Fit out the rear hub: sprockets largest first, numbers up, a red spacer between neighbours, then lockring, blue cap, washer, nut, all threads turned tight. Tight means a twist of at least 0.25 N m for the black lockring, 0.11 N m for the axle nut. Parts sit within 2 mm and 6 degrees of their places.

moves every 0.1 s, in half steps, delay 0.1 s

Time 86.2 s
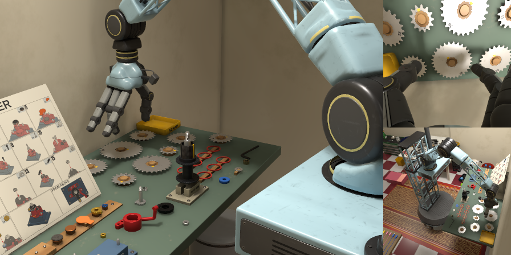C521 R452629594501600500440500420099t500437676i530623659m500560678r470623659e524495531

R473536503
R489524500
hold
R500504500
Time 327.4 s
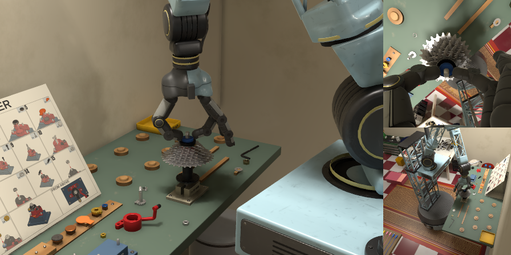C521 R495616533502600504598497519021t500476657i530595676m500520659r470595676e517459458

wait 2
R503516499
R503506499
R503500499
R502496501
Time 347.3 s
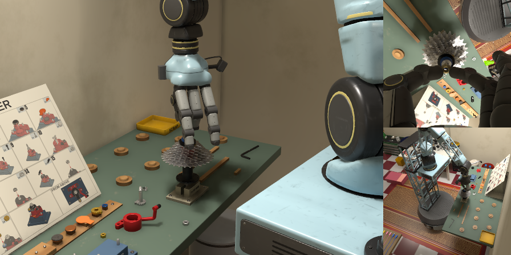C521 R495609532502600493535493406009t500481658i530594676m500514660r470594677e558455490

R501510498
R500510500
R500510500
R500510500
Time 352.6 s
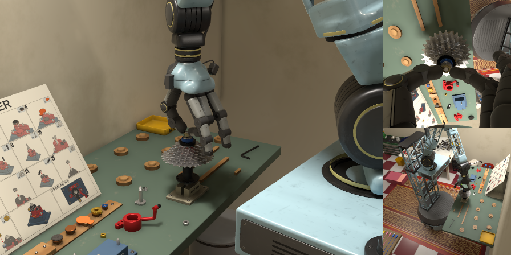C521 R495612532499600500571501429011t500480659i530594676m500515661r470594676e525456461

Rt500497500i500516491r500520489
Rt500499499i500520488r500519488
R500502500500494500500t500501499i500514491r500516489
R502502501500466500500i500510493r500511492
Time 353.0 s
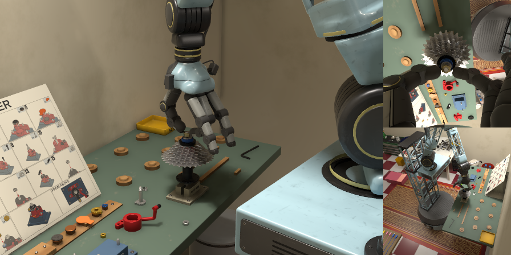C521 R495612532499600500571501429021t500476658i530610667m500520661r470612666e525456461

R502502501500438500500i500508494r500507495
R501500503500424500500
R501500503500422500500i500504497r500502498
R501502503500422500500
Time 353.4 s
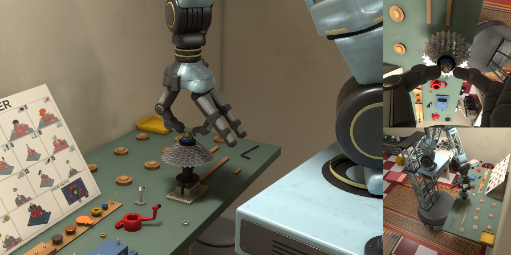C521 R495612532499600500592500461020t500477658i530623658m500521661r470623658e529455464

R499502502500422500500i500501499
R499502502500422500500
R500502500500422500500
R500502500500422500500
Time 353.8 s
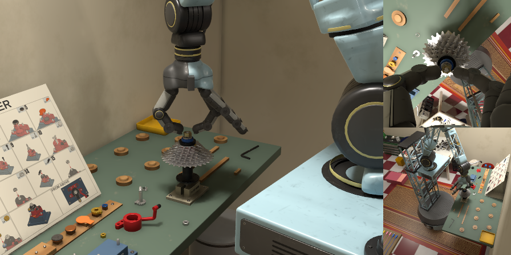C521 R495612533500600500598500519020t500477658i530624657m500521661r470624657e532455467

R499502502500422500500
R499502502500422500500
R500502500500422500500
R500502500500422500500
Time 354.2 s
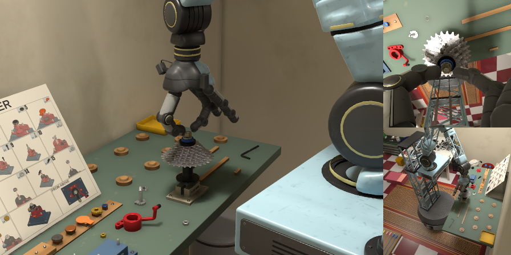C521 R495612533500600500570500571020t500477658i530625657m500521661r470624657e535454470

R500502500500422500500
R497502501500424500500
R500502500500422500500
R500502500500422500500
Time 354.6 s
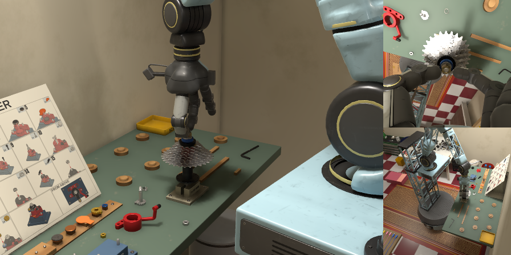C521 R495612533500600500519500598020t500477658i530625657m500521661r470625657e538454472

R500502500500422500500
R498502499500422500500
R498502499500422500500
R500502500500424500500
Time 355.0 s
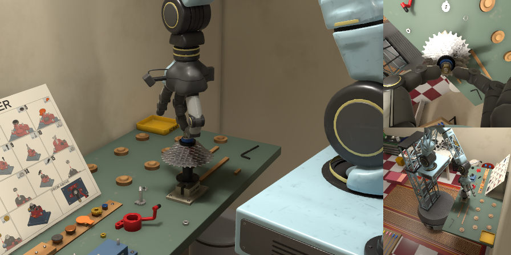C521 R495612533500600500461500592020t500477658i530625657m500521661r470625657e541454475

R500502500500424500500
R499502497500422500500
R499502497500422500500
R500502500498422499500
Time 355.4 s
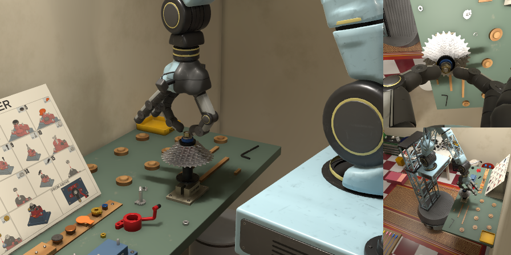C521 R495612533500600500417500555020t500477658i530625657m500521661r470625657e544453477

R500502500498422499500
R500502500500422500500
R501502498500422500500
R501502498500422500500
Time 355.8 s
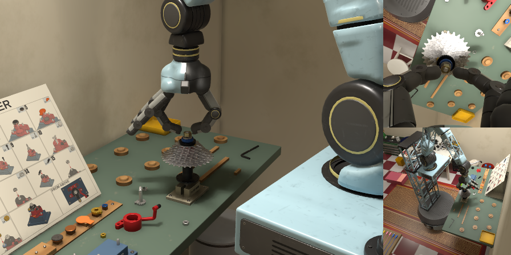C521 R495612532500600500400500499020t500477658i530625657m500521661r470625657e546454479

R500502500500422500500
R501502498500422500500
R501502498500422500500
R502502501500422500500
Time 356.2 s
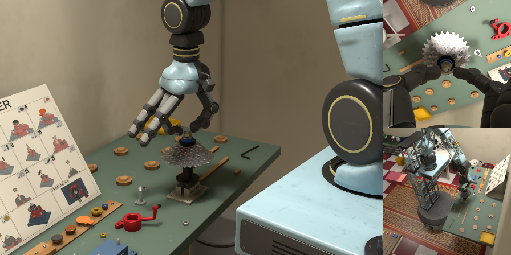C521 R495612532500600500417500444020t500477658i530625657m500521661r470625657e549454482

R502502501500422500500t500502500m500498499
R500502500500422500500t500505500m500494499
R501504498500428500500
R500504500500456500500t500504500m500495500
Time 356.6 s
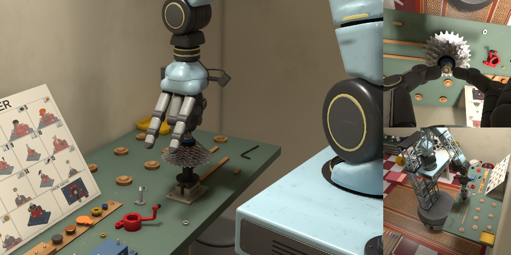C521 R495612532500600500463500407017t500479658i530625657m500519660r470625657e552454484

R500502500t500499500m500495500
R500502500500498500500t500498500m500495500
Rt500501499i500499501m500497499
Rt500506497i500495504m500491495r500495504
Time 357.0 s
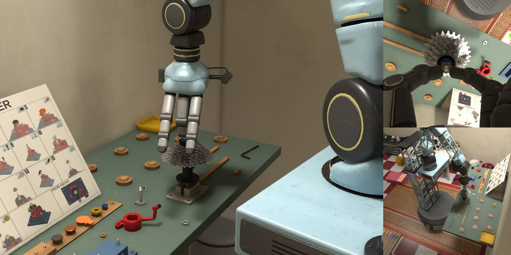C521 R495612532500600500482500402010t500480658i530625657m500513660r470625657e553454485

Rt500511494i500493506m500484490r500493506
R500502500500506500500t500512493i500493506m500481488r500493506
R500502500500532500500t500513493i500492506m500480487r500492506
R499502502500560500500i500492506r500492506
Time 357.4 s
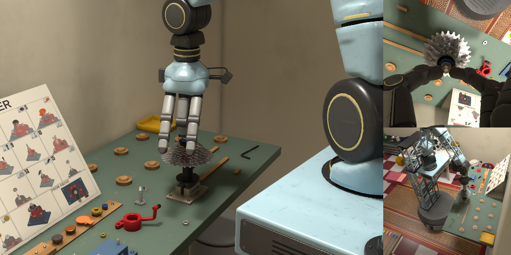C521 R495612532500600500481500402009t500481658i530619662m500514660r470619662e553454485

R499502502500574500500t500513493i500492506r500492506
R500502500500576500500i500492505r500492505
R500502500500576500500i500492505r500492505
R500502500500576500500i500493504r500492504
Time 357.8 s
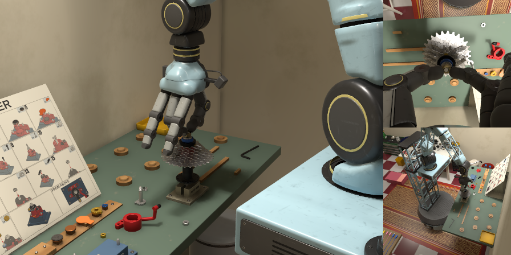C521 R495612532500600500436500423009t500481658i530609669m500514661r470609669e550454483

R500502500500576500500i500493504r500492504
R500502500499576502500
R500502500499574502500i500495502r500493503
R500502500500574500500
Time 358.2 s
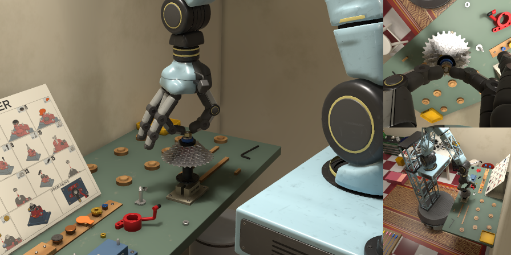C521 R495612532500600500404500470009t500481658i530601674m500514661r470600674e548454481

R500502500500574500500i500496501
R500504500500576500500i500496502
R500504500500576500500
R500502500500576500500
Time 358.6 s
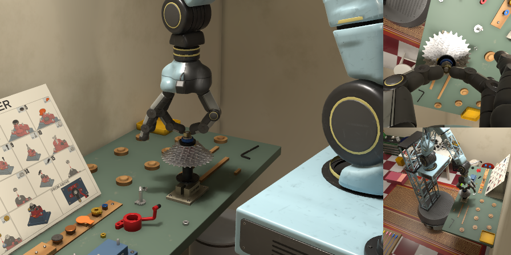C521 R495612533500600500403500526009t500481658i530596675m500514661r470595676e545454478

R500502500500574500500
R500504500500574500500
R500504500502574501500
R500504500502576501500
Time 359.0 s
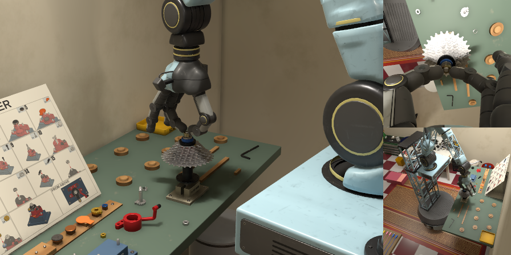C521 R495612533500600499433501574009t500481658i530594677m500514661r470595676e542454476

R500504500499576502500
R500504500499574502500
R500504500500574500500
R500504500500576500500
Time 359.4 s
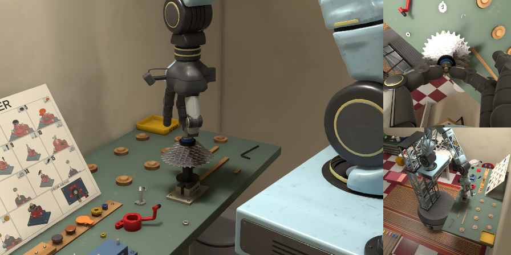C521 R495612533499600500483500599009t500481658i530594677m500514661r470595676e540454474

R500504500500576500500
R500504500500576500500
R500504500500574500500
R500504500500574500500
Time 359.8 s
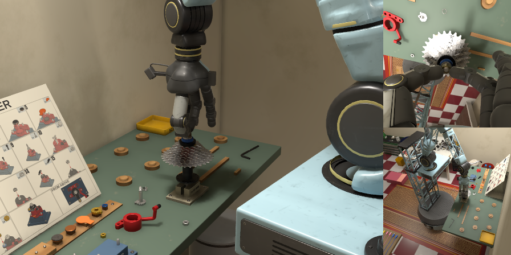C521 R495612533500600500539501592009t500481658i530594677m500514661r470595676e537454472

R500504500501576498500
R500504500501576498500
R500504500500574500500
R500504500500574500500
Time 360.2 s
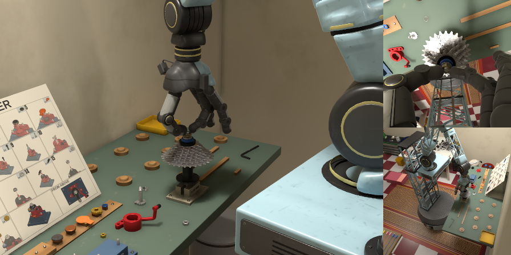C521 R496612533500600500582500557009t500481658i530594677m500514661r470595676e534454469

R500504500500576500500
R500504500500576500500
R500504500500576500500
R500504500500574500500
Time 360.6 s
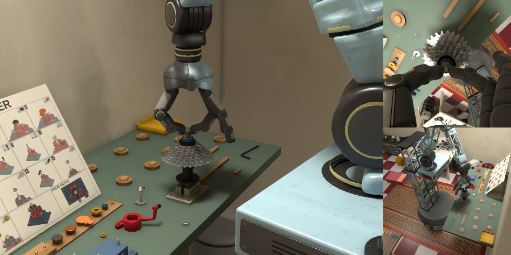C521 R496612532500600500600500504009t500481658i530594677m500514661r470595676e531455466

R500504500500574500500
R500504500500576500500
R500504500499576497500
R501504498499574497500t500510495m500484491
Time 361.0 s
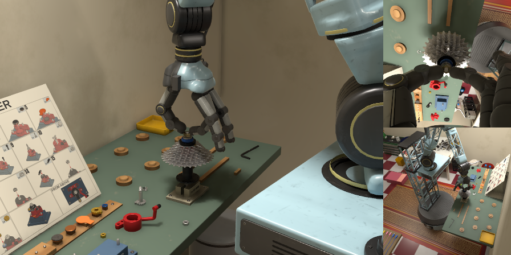C521 R495612532499600500586501449009t500481658i530594677m500514661r470595676e527456463

R501504498500574500500t500503498m500494497
R501506498500570500500t500499500m500501500
R500506500500544500500
R500504500500516500500t500499500m500502500
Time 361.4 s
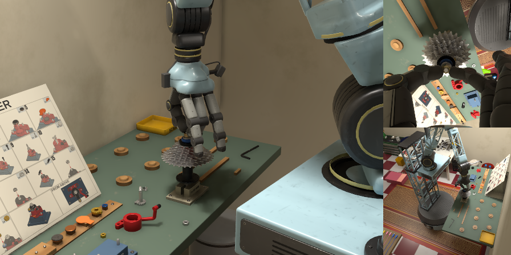C521 R495612532500600500547500412009t500481658i530594677m500513660r470595676e522457459

Rt500498500m500502500
Rt500496500m500504500
Rt500495500i500510495m500506500r500510495
Rt500498500i500517491r500516491
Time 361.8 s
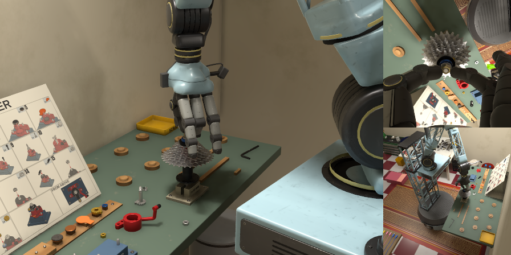C521 R495612532500600500540500408014t500479658i530594677m500516660r470595676e521458458

Ri500521487r500517490
R500502500500494500500i500516489r500515490
R500502500500466500500i500514490r500512492
R502500501500438500500i500509493r500509494
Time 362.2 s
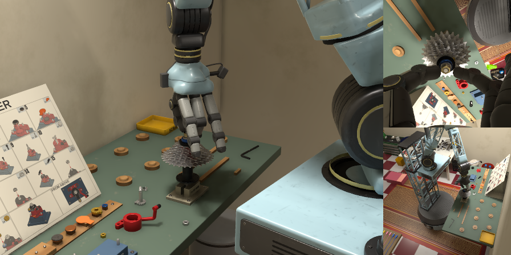C521 R495612532500600500542500409021t500477658i530615665m500521661r470613666e521458458

R501500503500424500500i500506495r500507494
R501502503500422500500
R501502503500422500500r500502498
R501502503500422500500r500503497
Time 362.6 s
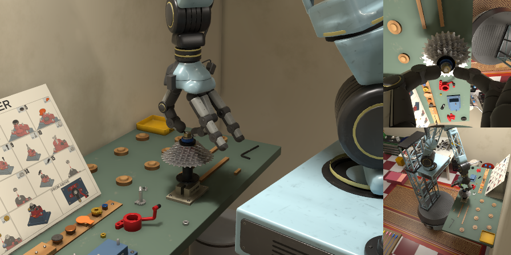C521 R496612532500600500581500442021t500477658i530624658m500521661r470621660e526456462

R500502500500422500500r500503497
R500502500500422500500r500505496
R499502502500422500500r500503497
R499502502500422500500
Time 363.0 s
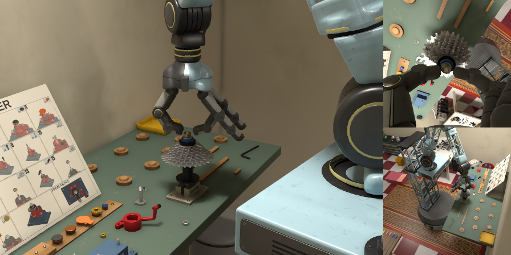C521 R496612532500600500600500497021t500477658i530624657m500521661r470620661e530455466

R499502502500422500500r500505496
R500500500500422500500r500503497
R500500500500424500500
R499502502500424500500r500505496
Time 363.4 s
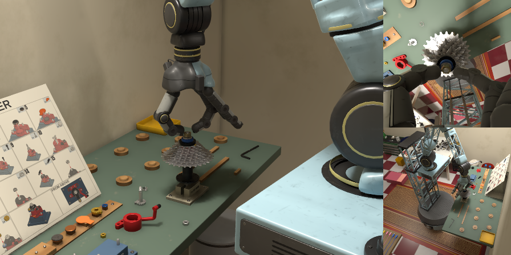C521 R495612533500600500584500554021t500477658i530624657m500521661r470621661e534454469

R499504502500422500500r500505496
R500502500499422502500
R500502500500422500500r500503497
R500502500500422500500
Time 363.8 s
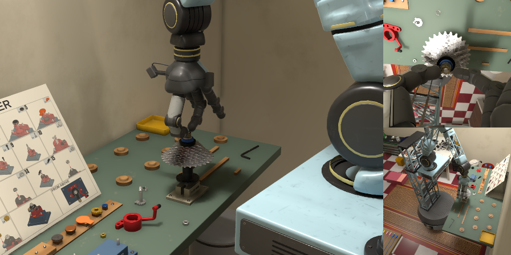C521 R495612533500600500541500591021t500477658i530624657m500521661r470623658e537454471

R498502499500422500500
R500502500500422500500
R500502500500422500500
R498502499500424500500
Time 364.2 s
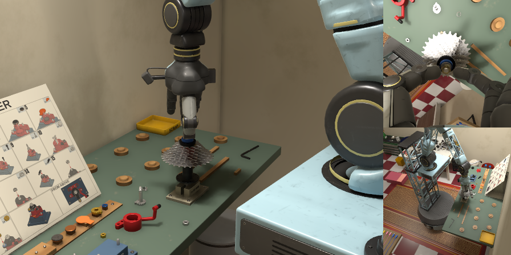C521 R495612533500600500483500598021t500477658i530624657m500521661r470624657e540454474

R500500500500424500500
R500502500500422500500
R500502500500422500500
R498502499500422500500
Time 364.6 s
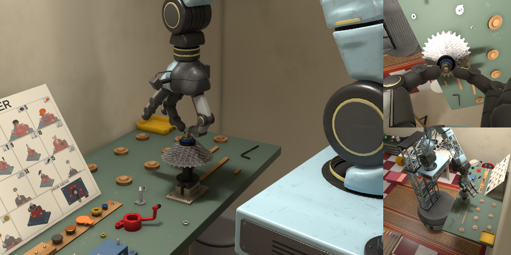C521 R495612533500600500431500572021t500477658i530624657m500521661r470625657e542454476

R500502500500422500500
R500502500501422498500
R500502500501422498500
R501502498500422500500
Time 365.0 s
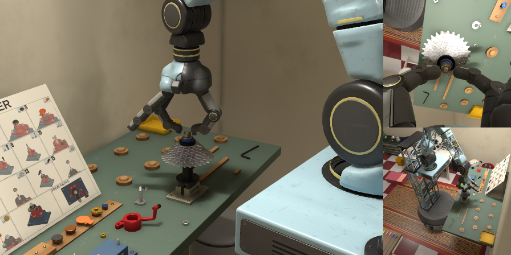C521 R495612533500600500402500522021t500477658i530624657m500521661r470625657e545454478

R501502498498424499500
R501502498500424500500
R500502500500422500500
R503502499500422500500t500502500m500498500
